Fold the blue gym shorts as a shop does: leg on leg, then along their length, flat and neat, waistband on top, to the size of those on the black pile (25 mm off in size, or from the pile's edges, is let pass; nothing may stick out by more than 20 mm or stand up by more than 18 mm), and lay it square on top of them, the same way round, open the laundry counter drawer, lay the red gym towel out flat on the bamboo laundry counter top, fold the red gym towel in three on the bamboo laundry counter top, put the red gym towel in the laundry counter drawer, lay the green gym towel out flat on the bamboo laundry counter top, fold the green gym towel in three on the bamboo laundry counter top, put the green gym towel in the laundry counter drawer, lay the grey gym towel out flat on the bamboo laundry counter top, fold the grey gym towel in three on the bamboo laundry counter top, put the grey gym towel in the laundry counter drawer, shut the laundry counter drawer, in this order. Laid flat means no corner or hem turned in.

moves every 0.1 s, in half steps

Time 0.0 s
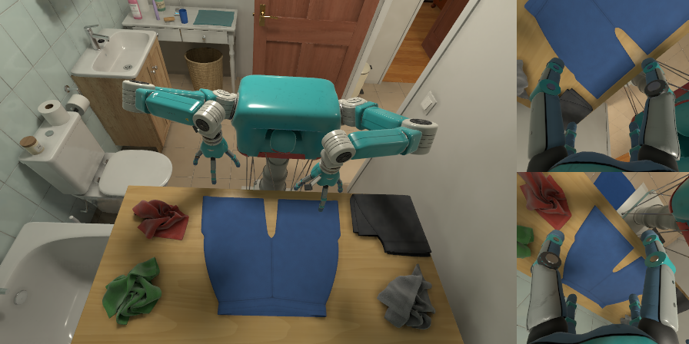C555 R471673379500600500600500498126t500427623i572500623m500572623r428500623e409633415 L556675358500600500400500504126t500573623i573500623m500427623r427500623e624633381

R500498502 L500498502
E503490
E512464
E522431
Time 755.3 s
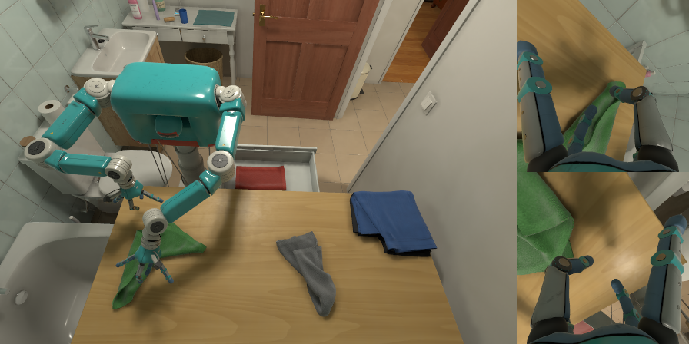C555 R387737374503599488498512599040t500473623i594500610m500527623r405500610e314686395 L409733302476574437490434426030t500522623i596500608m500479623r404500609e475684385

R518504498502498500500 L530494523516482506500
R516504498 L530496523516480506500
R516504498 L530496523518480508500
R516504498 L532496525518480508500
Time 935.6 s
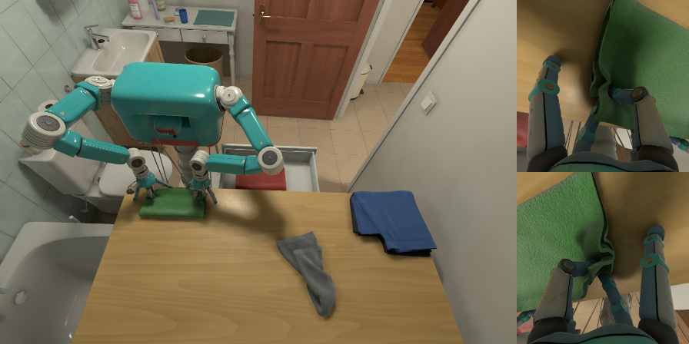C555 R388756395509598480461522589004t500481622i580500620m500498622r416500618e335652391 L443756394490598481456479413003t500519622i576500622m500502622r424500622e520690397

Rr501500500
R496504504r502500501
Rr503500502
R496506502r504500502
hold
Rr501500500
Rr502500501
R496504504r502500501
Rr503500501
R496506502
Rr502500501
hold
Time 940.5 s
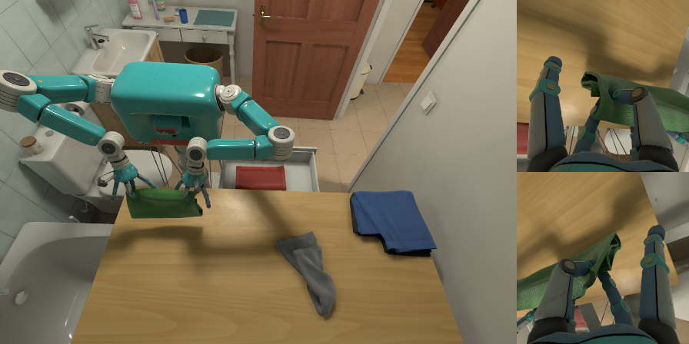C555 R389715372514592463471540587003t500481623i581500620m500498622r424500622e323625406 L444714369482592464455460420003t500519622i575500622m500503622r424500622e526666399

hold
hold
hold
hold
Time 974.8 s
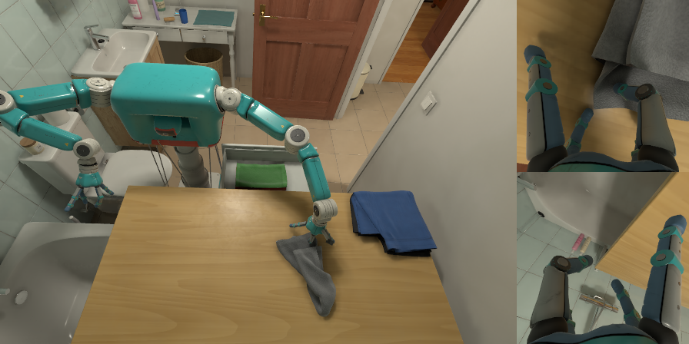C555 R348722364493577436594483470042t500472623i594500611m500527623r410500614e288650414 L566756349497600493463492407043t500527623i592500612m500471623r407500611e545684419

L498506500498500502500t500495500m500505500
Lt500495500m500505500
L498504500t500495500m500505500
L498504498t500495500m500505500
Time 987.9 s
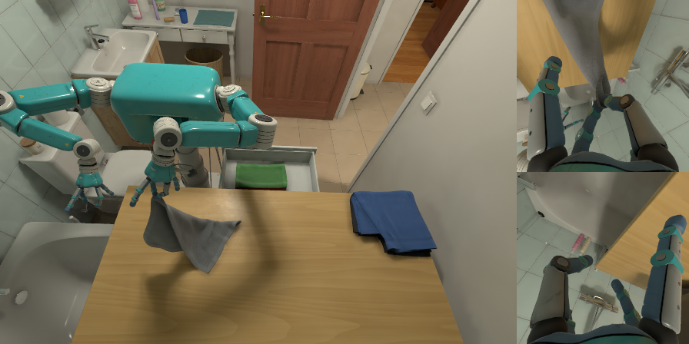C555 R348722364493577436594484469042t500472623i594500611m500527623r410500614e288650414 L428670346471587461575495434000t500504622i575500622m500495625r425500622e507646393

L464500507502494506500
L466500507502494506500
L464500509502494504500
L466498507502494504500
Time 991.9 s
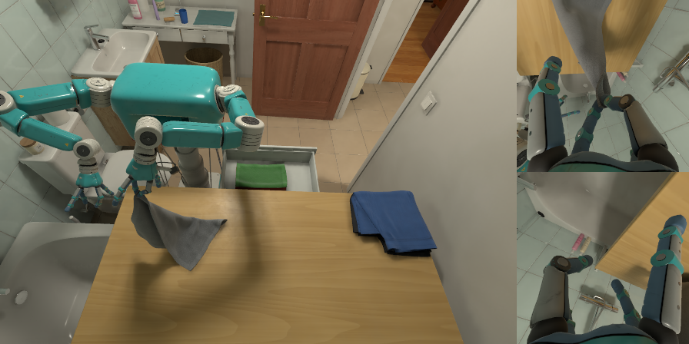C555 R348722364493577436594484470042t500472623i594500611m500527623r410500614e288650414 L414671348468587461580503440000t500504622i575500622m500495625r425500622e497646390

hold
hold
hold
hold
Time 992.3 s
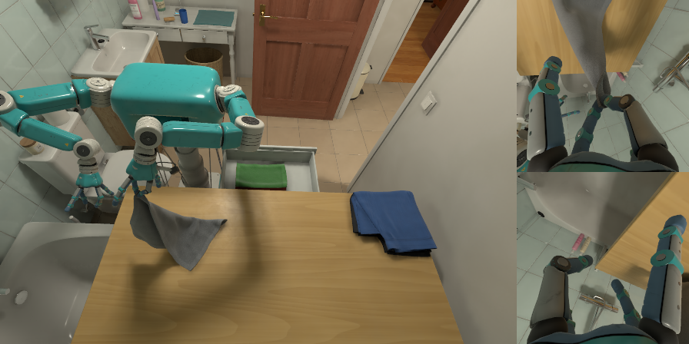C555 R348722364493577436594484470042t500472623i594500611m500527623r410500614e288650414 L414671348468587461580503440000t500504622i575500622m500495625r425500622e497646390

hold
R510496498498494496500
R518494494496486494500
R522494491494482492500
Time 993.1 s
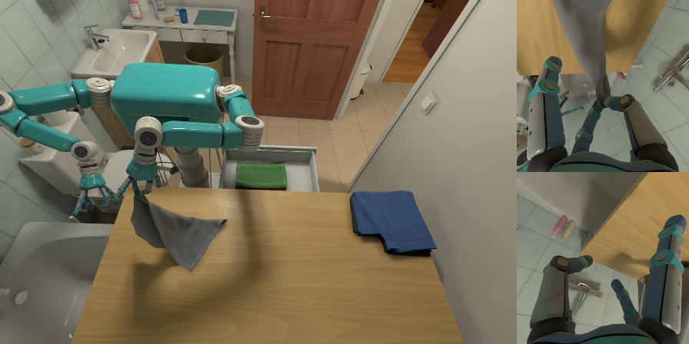C555 R356721360514572432596474492042t500472623i594500611m500527623r410500614e286651415 L414671348468587461580503440000t500504622i575500622m500495625r425500622e497646390

R532492487492474488500
R534492485490474490500
R534492485490474490500
R534492487492472488500
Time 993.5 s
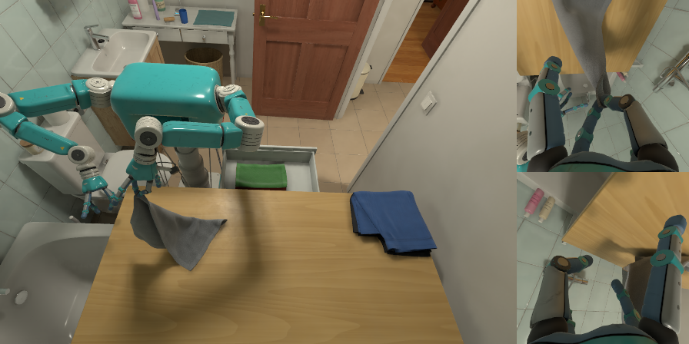C555 R364720357533565432593466513042t500472623i594500611m500527623r410500614e284654416 L414671348468587461580503440000t500504622i575500622m500495625r425500622e497646390

R534490485492474488500
R532492485492474488500
R532494487492476490500
R530494487492478490500
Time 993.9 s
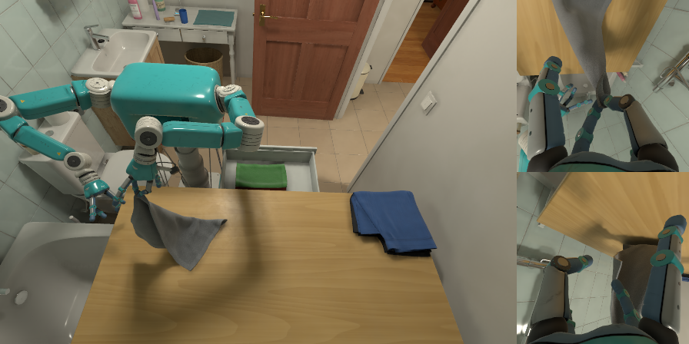C555 R372718353551558436586460532042t500472623i594500610m500527623r410500614e284657415 L414671348468587461580503440000t500504622i575500622m500495625r425500622e497646390

R528492487492478490500
R524494489492480492500
R520494493494484494500
R512496496
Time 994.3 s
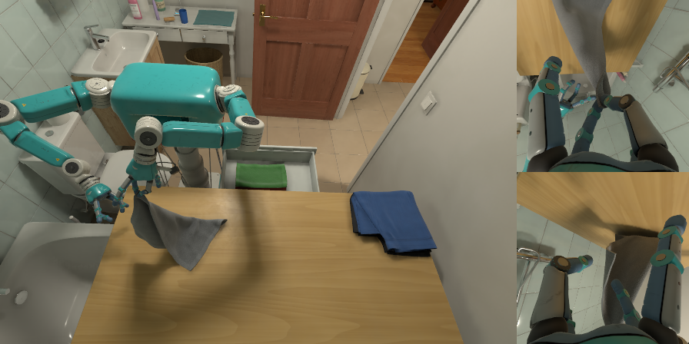C555 R378717351564551442577457547042t500472623i594500610m500527623r410500614e285660413 L414671348468587461580503440000t500504622i575500622m500495625r425500622e497646390

R504496500498498498500
hold
hold
hold
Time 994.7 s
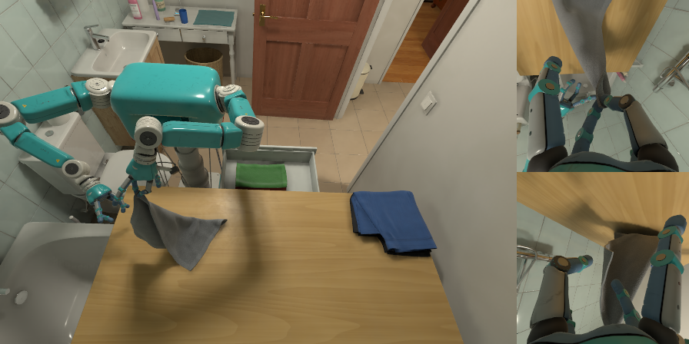C555 R378717350565550442576457548042t500472623i594500610m500527623r410500614e285661413 L413671348468587461580503440000t500504622i575500622m500495625r425500622e497646390

R506498508498504502500
R512498514496510506500
R516496516496514508500
R516496514494516508500
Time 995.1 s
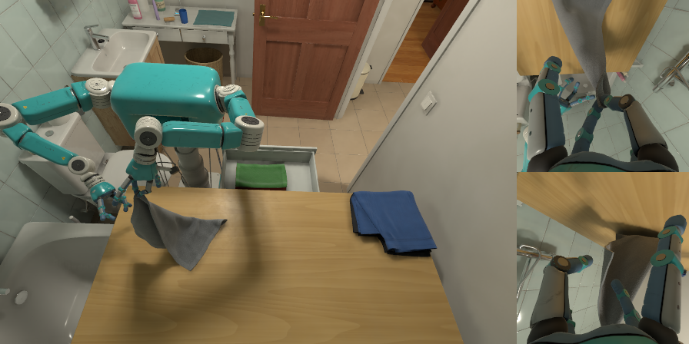C555 R380717352559551437581460544042t500472623i594500610m500527623r410500614e286662412 L413671348468587461580503440000t500504622i575500622m500495625r425500622e497646390

R516496512492518508500e521504477
R516498510494518510500
R518498508494520510500
R518500506492520510500
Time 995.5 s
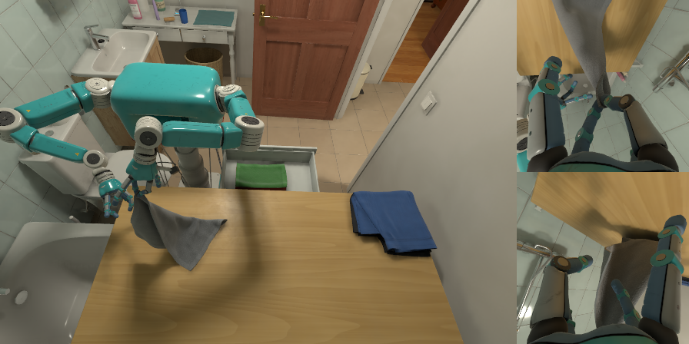C555 R383717354546551427589469533042t500472623i594500610m500527623r410500614e292663406 L414671348468587461580503440000t500504622i575500622m500495625r425500622e497646390

R516500504492520510500
R516500502492518510500
R516504494494514510500
R514508486496510508500
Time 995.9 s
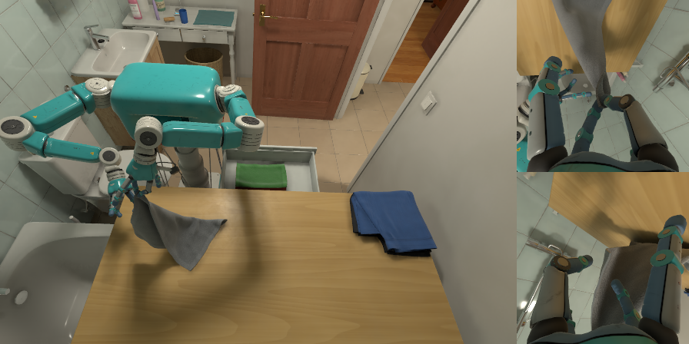C555 R387718353532550420595477523042t500472623i594500610m500527623r410500614e302665399 L414671348468587461580503440000t500504622i575500622m500495625r425500622e497646390

R511512478498508506500
R509514474498508504500
R507514474498506504500
R507512478
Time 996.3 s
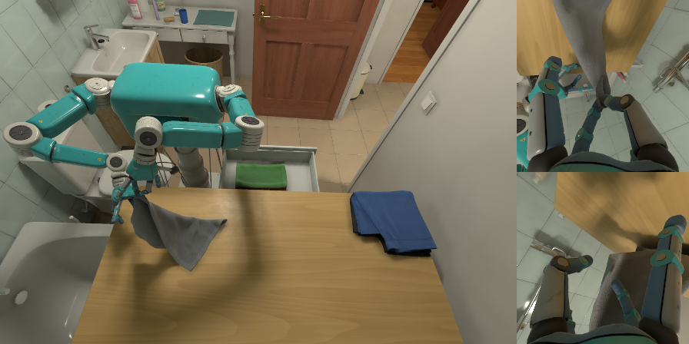C555 R389722347525550417597481518042t500472623i594500610m500527623r410500614e307668396 L414671348468587461580503440000t500504622i575500622m500495625r425500622e497646390

R507510480
R506508482
R504508486
R504506488
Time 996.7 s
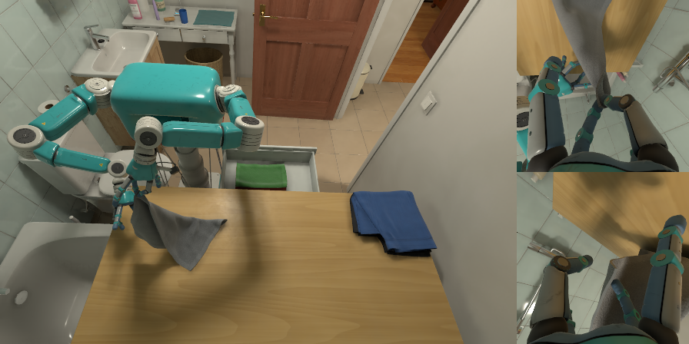C555 R390724343525550417597481518042t500472623i594500610m500527623r410500614e309670395 L414671348468587461580503440000t500504622i575500622m500495625r425500622e497646390

R504502494500500502500
hold
R500496502
hold
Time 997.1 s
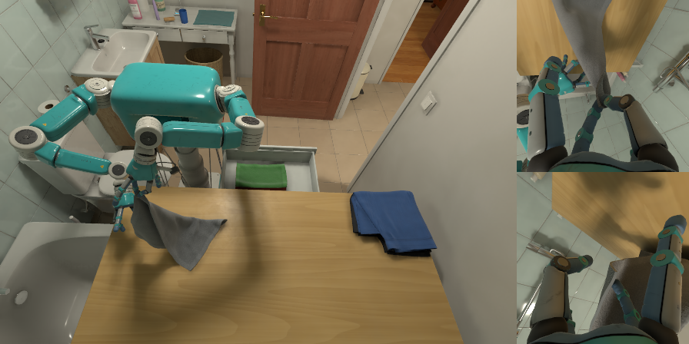C555 R390725342524550417597482518042t500472623i594500610m500527623r410500614e310671394 L414671348468587461580503440000t500504622i575500622m500495625r425500622e497646390

hold
hold
R502498504t500505500i502500498m500495500r494500495
R506498506
R508498508r494500495
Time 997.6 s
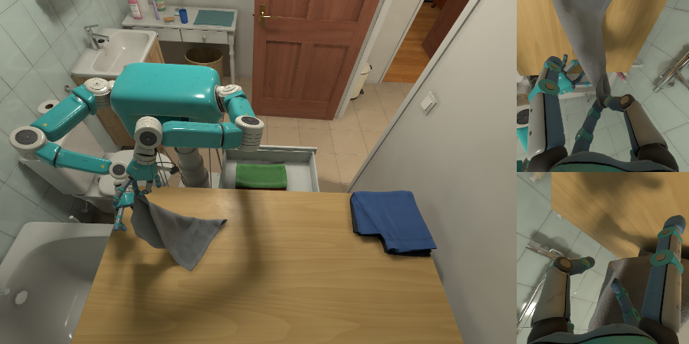C555 R391725342525550417597482518034t500476623i594500611m500524623r406500611e311671394 L414671348468587461580503440000t500504622i575500622m500495625r425500622e497646390

R506498508t500505500m500495500
Rt500504500m500495500
Rt500505500m500495500
R500496502t500505500m500495500
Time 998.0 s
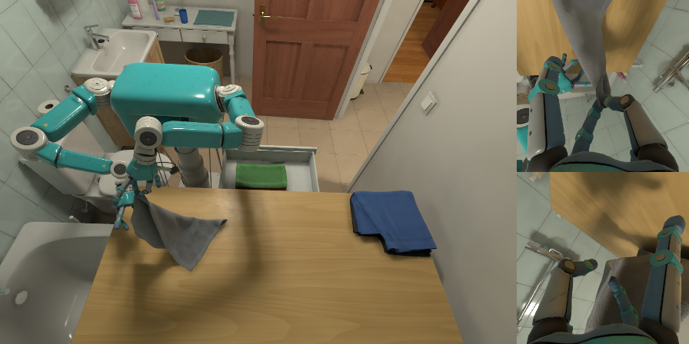C555 R392725343525550417597482518024t500481623i593500611m500519623r404500609e311671394 L414671348468587461580503440000t500504622i575500622m500495625r425500622e497646390

Rt500505500m500495500
Rt500505500m500495500
Rt500505500m500495500
Rt500505500m500495500
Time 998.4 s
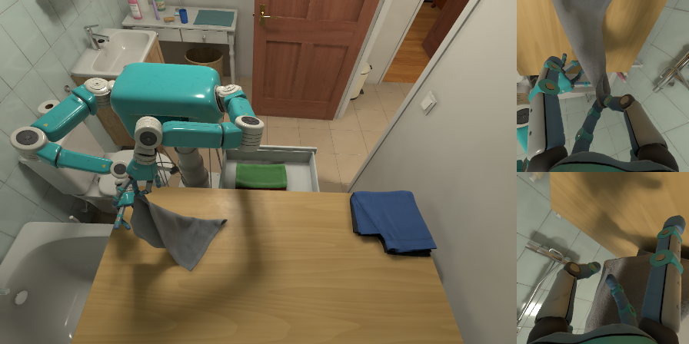C555 R392725343525550417597482518013t500487623i593500611m500513623r404500609e311671394 L414671348468587461580503440000t500504622i575500622m500495625r425500622e497646390

Rt500505500m500495500
Rt500505500m500495500
Rt500505500m500494500
Rt500505500m500494500
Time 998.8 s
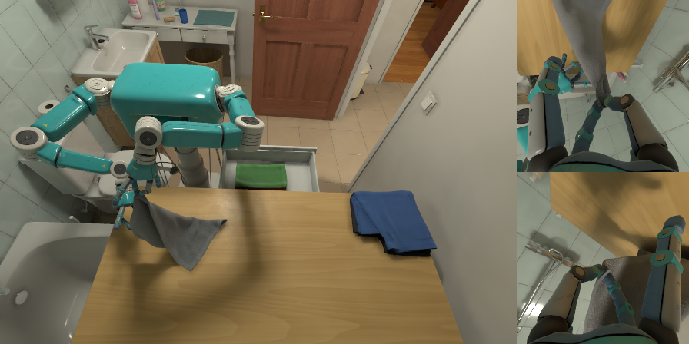C555 R392725343525550417597482518002t500493623i593500611m500508624r404500609e311671394 L414671348468587461580503440000t500504622i575500622m500495625r425500622e497646390

Rt500505500m500494500
Rt500506499m500492501
Rt500507499m500491500
Rt500508496m500485495
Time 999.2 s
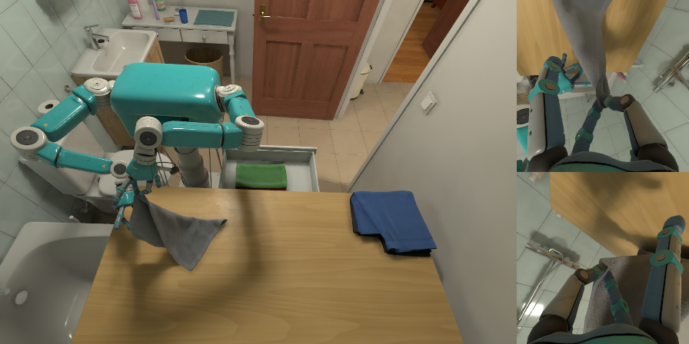C555 R392725343525550417597482518000t500494626i593500611m500507628r404500609e311671394 L414671348468587461580503440000t500504622i575500622m500495625r425500622e497646390

Rt500519488i501500499m500469481r502500502
Rt500529478i498500502m500456465r505500504
Rt500532474i495500504m500453458r507500506
Ri495500504m500453459
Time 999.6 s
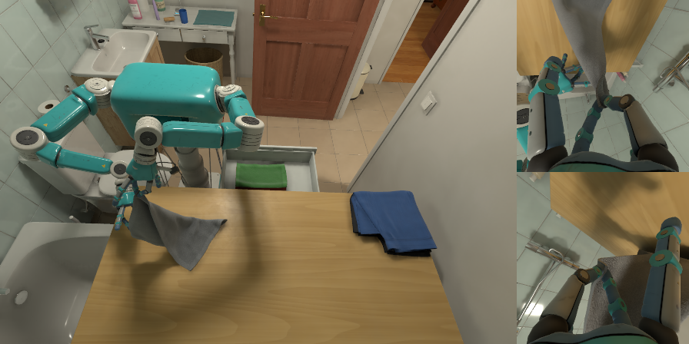C555 R392725343525550417597482518000t500494625i591500613m500505627r408500613e311671394 L414671348468587461580503440000t500504622i575500622m500495625r425500622e497646390

Ri495500504r505500504
Ri496500503r505500504
Ri497500502r505500503
R500496500 L500496502
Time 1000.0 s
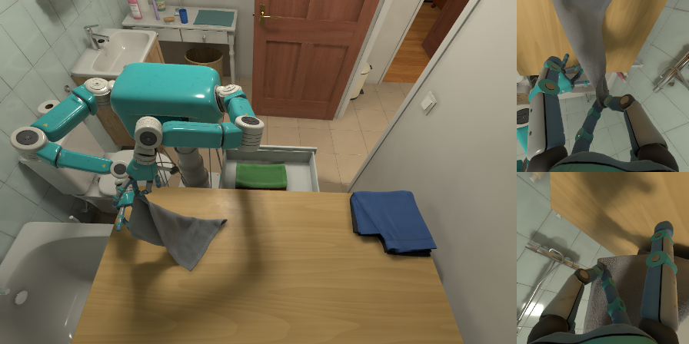C555 R392725343524550417597482518000t500493625i586500617m500504627r415500617e311671394 L414671348468587461580503440000t500504622i575500622m500495625r425500622e497646390

R498488498498496504500i498500501r502500501e502484500 L504490498496504498500
R496480494496494510500i498500501r504500502 L510484494494508494500
R496474492496492512500i497500502r505500503 L512482492492508494500
R494474490496490512500i497500502r505500503 L512480492492510494500
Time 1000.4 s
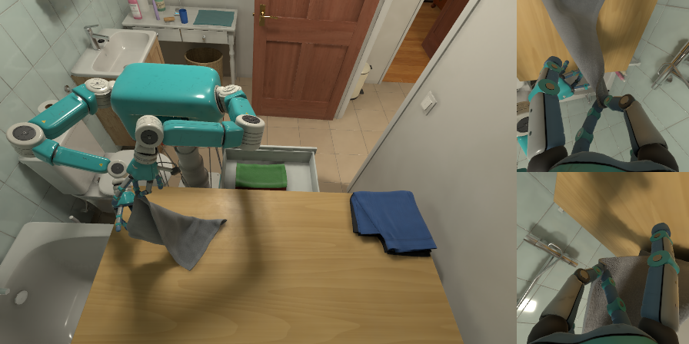C555 R391721341525550417597489523000t500493625i583500618m500504627r419500619e311666394 L415669346469586459577497436000t500504622i575500622m500495625r425500622e497645391

R494472490496490514500i497500502r505500502 L512480490492510492500
R494470490494488516500i499500500r503500501 L514480488490510492500
R494468488494488516500m500455459r502500501 L516480488490510492500
R494468488494488516500r502500501 L516478488490512492500
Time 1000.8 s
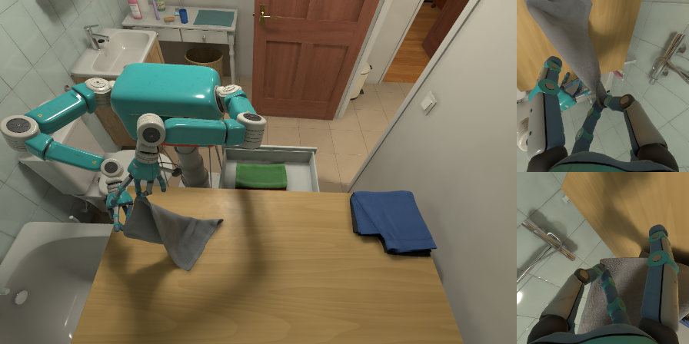C555 R390716338526550418595502532000t500493625i581500619m500504627r422500621e310660395 L419665343471585456571488430000t500504622i575500622m500495625r425500622e498643392

R492464488494488518500i497500501 L516478488490512490500
R492464488494488518500i496500502r502500501 L516478486488512490500
R492462486494486518500i495500502 L518478486488512490500
R492460486494486518500i496500502e496456514 L520478485488514490500
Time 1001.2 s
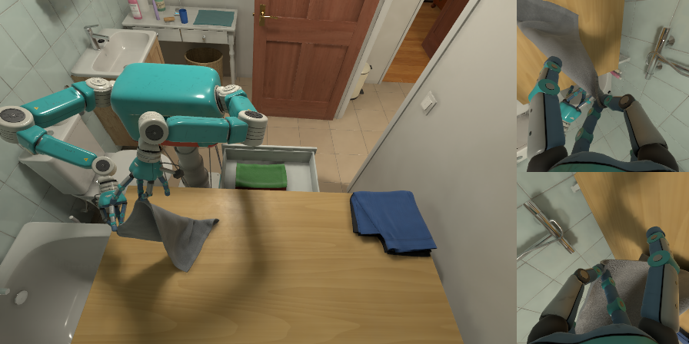C555 R388708335528550418590516541000t500493625i577500621m500504627r424500622e309652398 L422661339472583451563477426000t500504622i575500622m500496625r425500622e499642393

R492458486494486518500e500456514 L520478483488514490500
R492458486493486520500e498456516 L518478484488514490500
R490456486493486520500 L518480484488514490500
R490454486495484520500 L518480484488514490500
